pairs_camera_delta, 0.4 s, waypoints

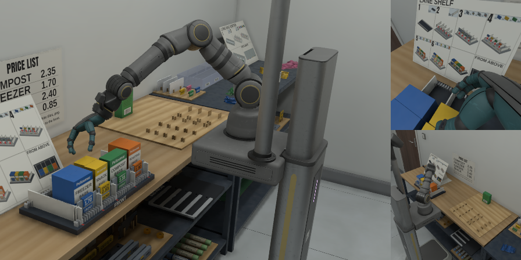R -336 56 1407, -3 94 -35, -91 12 39, 51, tips 13 7 105, 18 71 105, 4 71 105. Base. Camera 757, 6 -93 -36

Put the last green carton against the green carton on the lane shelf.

position x=+15 y=-3 z=+15 rotation rx=-0.3 ry=+11.0 rz=-6.8 grip=-31 thumb thumb_x=+0 thumb_y=+17 thumb_z=+0 index index_x=+0 index_y=-17 index_z=+0 middle middle_x=+0 middle_y=-16 middle_z=+0
